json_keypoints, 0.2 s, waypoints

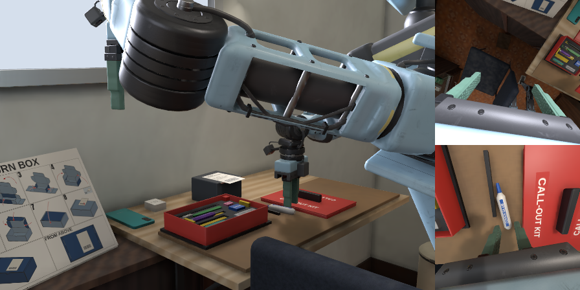R 452 -267 52, 0 0 -100, -8 -100 0, 29. L 490 296 376, 1 0 -100, 0 -100 0, 110. Base. Camera 3 867 438, 51 -84 -19, -86 -52 -1
{"right": {"points": [452.6, -266.7, 172.2, 454.2, -242.4, 52.2, 450.2, -291.3, 52.3]}, "left": {"points": [489.3, 295.3, 496.3, 490.3, 230.6, 376.1, 489.9, 360.6, 376.5]}, "base": [0.0, 0.0, 0.000]}

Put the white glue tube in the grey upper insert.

{"right": {"points": [452.6, -266.7, 169.2, 454.2, -242.4, 49.2, 450.2, -291.3, 49.3]}, "left": {"points": [489.5, 295.6, 495.7, 490.3, 231.0, 375.5, 490.0, 361.0, 375.9]}, "base": [-0.1, -0.1, 0.000]}
